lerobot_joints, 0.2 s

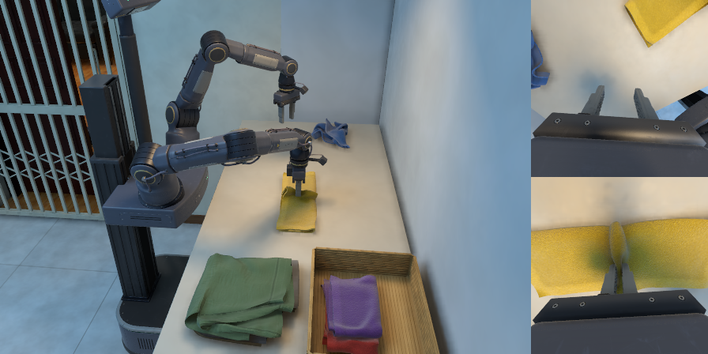R joints 2 70 43 73 -64 72 54, 547 -7 43, 0 0 -100, 3 -100 0, 9. L joints -42 41 -74 89 23 69 -70, 480 296 212, 0 0 -100, -64 -77 0, 50. Torso joints 484. Base. Camera 586 -1425 973, -10 85 -52, 99 11 -1
{"right_j1.pos": 2.1, "right_j2.pos": 69.5, "right_j3.pos": 43.2, "right_j4.pos": 73.3, "right_j5.pos": -63.8, "right_j6.pos": 72.3, "right_j7.pos": 53.9, "right_grip.pos": 8, "left_j1.pos": -42.2, "left_j2.pos": 41.2, "left_j3.pos": -74.2, "left_j4.pos": 88.9, "left_j5.pos": 22.6, "left_j6.pos": 69.4, "left_j7.pos": -70.5, "left_grip.pos": 45, "t1.pos": 484.2, "forward.pos": 0.0, "left.pos": 0.0, "turn_left.pos": 0.0}

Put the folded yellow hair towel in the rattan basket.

{"right_j1.pos": 1.8, "right_j2.pos": 67.2, "right_j3.pos": 45.0, "right_j4.pos": 72.8, "right_j5.pos": -62.4, "right_j6.pos": 75.5, "right_j7.pos": 53.3, "right_grip.pos": 4, "left_j1.pos": -42.2, "left_j2.pos": 41.2, "left_j3.pos": -74.2, "left_j4.pos": 89.0, "left_j5.pos": 22.7, "left_j6.pos": 69.3, "left_j7.pos": -70.5, "left_grip.pos": 45, "t1.pos": 484.5, "forward.pos": 0.0, "left.pos": -0.1, "turn_left.pos": 0.0}
